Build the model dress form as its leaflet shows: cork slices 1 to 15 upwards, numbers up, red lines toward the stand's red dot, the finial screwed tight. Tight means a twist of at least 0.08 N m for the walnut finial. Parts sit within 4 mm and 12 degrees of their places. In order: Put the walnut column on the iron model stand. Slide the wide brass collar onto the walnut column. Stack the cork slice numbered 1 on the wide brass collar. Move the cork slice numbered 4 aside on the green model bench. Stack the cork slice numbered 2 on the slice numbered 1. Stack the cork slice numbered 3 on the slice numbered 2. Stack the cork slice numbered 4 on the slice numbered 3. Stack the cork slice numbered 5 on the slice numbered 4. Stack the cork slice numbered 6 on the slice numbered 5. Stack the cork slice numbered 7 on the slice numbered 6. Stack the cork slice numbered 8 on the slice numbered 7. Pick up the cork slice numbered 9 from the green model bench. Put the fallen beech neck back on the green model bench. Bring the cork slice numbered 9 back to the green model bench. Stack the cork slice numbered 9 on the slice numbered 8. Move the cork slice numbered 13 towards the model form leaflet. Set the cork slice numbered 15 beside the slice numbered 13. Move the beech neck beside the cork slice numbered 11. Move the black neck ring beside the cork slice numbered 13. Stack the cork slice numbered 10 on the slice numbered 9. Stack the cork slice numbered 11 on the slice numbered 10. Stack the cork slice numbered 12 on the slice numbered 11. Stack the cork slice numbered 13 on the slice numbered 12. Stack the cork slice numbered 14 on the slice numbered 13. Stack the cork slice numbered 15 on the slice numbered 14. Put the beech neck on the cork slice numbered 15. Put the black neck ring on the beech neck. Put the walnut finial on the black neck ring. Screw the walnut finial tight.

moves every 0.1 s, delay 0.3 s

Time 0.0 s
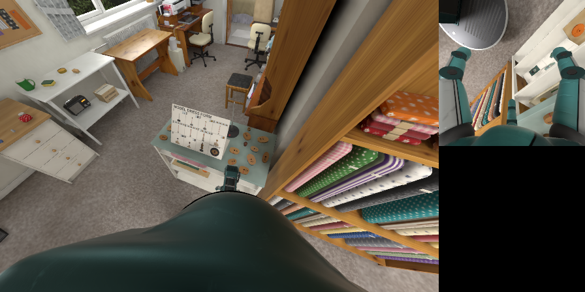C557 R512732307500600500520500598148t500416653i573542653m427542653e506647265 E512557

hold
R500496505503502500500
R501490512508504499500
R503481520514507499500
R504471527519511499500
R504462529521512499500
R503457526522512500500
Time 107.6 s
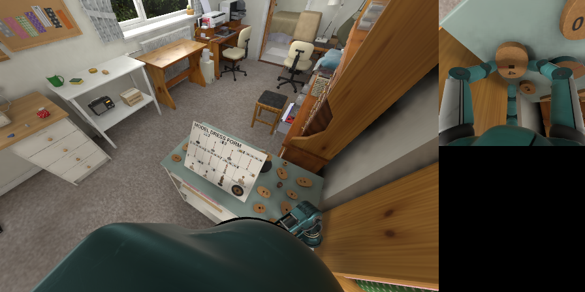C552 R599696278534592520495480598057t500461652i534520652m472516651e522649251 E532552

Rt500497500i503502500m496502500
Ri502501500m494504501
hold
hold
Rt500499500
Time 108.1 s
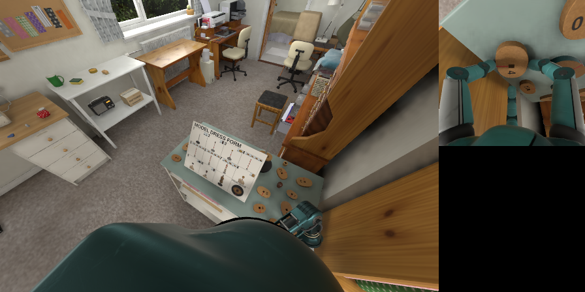C552 R599696278534592520495480598065t500458652i537521652m468519651e522649251 E532552

hold
Rt500499500
Rt500499500
hold
Rt500499500
Rt500497500i501501500m498501500
R500497500i502501500m497502500
R499493500
R498486499
R498479499t500499500i502501500m498501500
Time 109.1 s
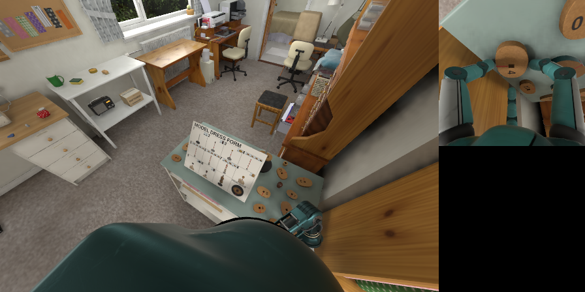C552 R599696278533592520495480598071t500455652i538522652m463521652e522649251 E532552

R498479504506506497500i502501500m497501500
R499484511512514492500t500499500i502501500
R500489515516519490500
R501491516519521491500
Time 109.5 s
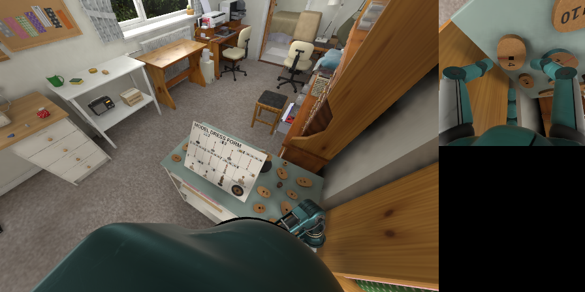C552 R598689277534592521496479598075t500453652i540523652m461523652e522649251 E532552

R501491517520522492500
R501492516520523493500
R501492515520523495500
R500493513520523498500
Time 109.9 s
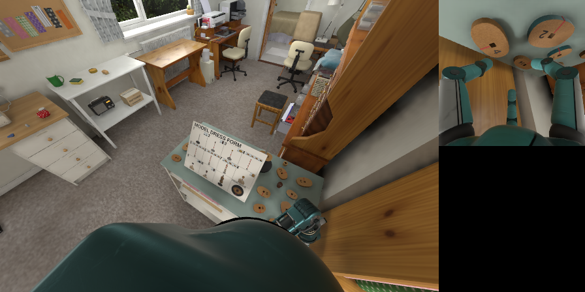C552 R599684284553579530519455587078t500453652i541524652m459524652e519650250 E532552

R499494513520523500500
R499495512520524501500
R498497512519524503500
R498499511519523505500
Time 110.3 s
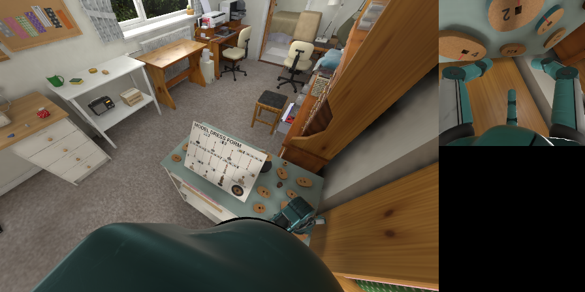C552 R600680290568567530541431560078t500453652i541524652m459524652e516650249 E532552

R498500511519523507500
R498501511518523508500
R497502511517523510500
R497502510517522512500
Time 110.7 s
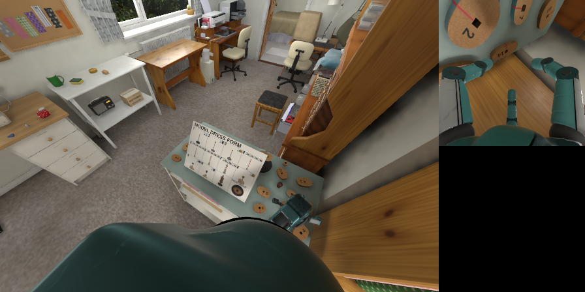C552 R599679295574563522560422521078t500453652i541524652m459524652e516650249 E532552

R498502509517522513500
R497503508516522514500
R497502506516522515500
R497501505516522516500
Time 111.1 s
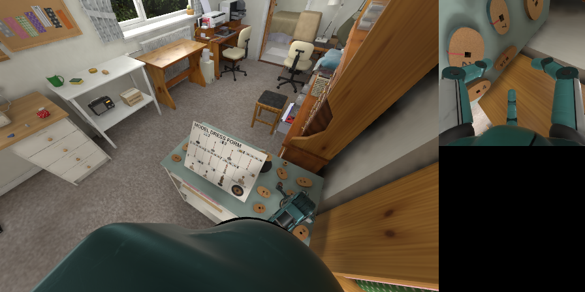C552 R598680300570570514571433479078t500453652i541524652m459524652e519650251 E532552

R497501504515521516500
R496501503514520517500
R496499502514520518500
R495498500514520518500
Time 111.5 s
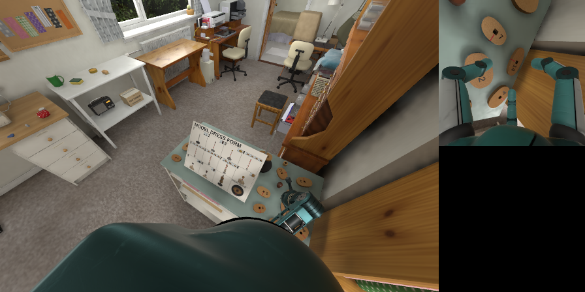C552 R596681302557582511570459442078t500453652i541524652m459524652e522649253 E532552

R495496499514520518500
R494495499514520519500
R494493499514519520500
R493491499513518520500
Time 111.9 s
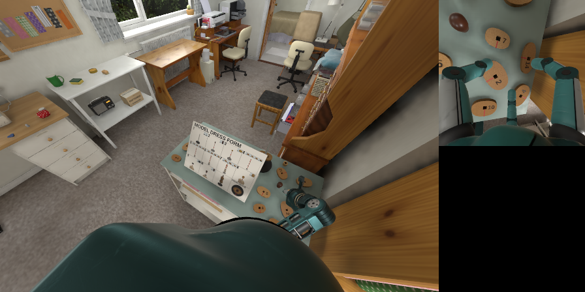C552 R593681303538592514556490417078t500453652i541524652m459524652e525648252 E532552

R493489499514518520500
R492487499514517520500
R493488499512514518500
R495490499509510514500
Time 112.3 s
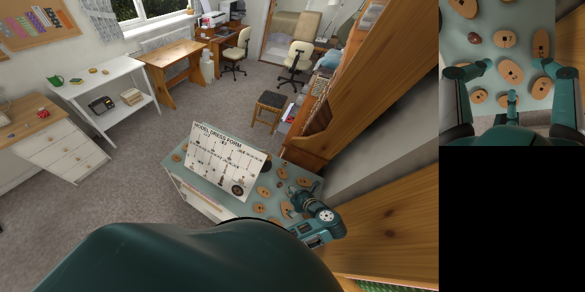C552 R590678303515595526528521406078t500453652i541524652m459524652e527648250 E532552

R497494500505505508500
R499498500
R500500500500500500500
hold
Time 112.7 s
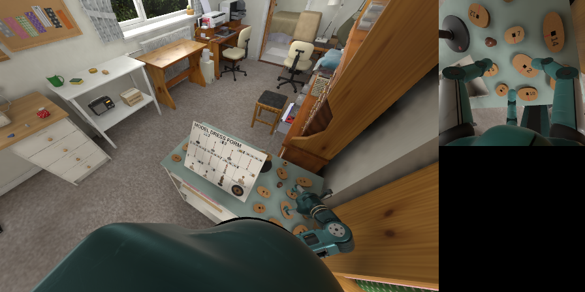C552 R587673303499592540504540408078t500453652i541524652m459524652e528648248 E532552

hold
R500504500e499504500
R500511500e499512500
R500519500e499519500
R500523500e499522500
R500523500e499522500
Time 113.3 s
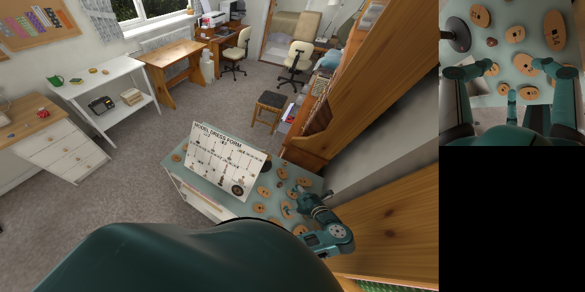C552 R587673303498591540503541409078t500453652i541524652m459524652e528648248 E532552

R500519500e500521500
R500510500e501514500
hold
hold
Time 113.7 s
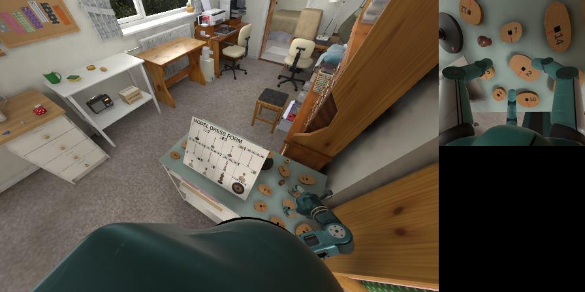C552 R587674303498591540503540409078t500453652i541524652m459524652e527648248 E532552

hold
hold
hold
hold
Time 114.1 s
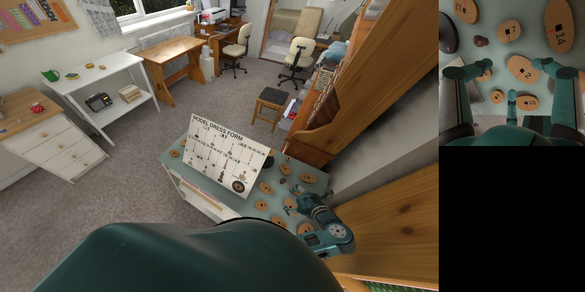C552 R587672303498591540503540409078t500453652i541524652m459524652e528648248 E532552

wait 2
R500509503500501500500
R501518505500502500500
R500521506500502500500
R500518505
R500515503
